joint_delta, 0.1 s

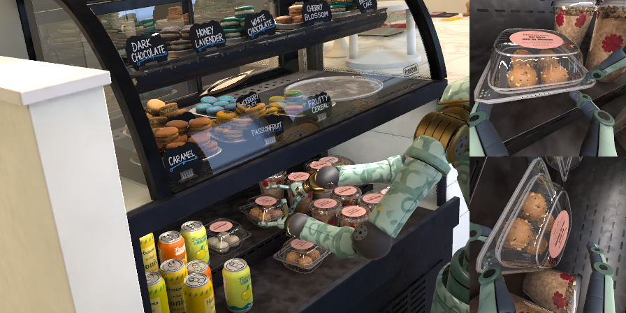R joints 57 -19 -48 47 -9 -31 28, 572 199 649, 77 46 -45, 33 30 89, 83, tips 0 -59 92, 0 49 97. L joints 25 41 -23 84 -89 15 -143, 540 232 611, 86 -40 -30, -43 -90 -3, 76, tips 0 30 97, 0 -57 90. Torso joints 157. Camera -503 1288 1342, 71 -62 -33, -68 -72 -10

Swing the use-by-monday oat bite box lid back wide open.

R498486511485474520527499t500521508 L503495493501499505499485t500500500i500557499
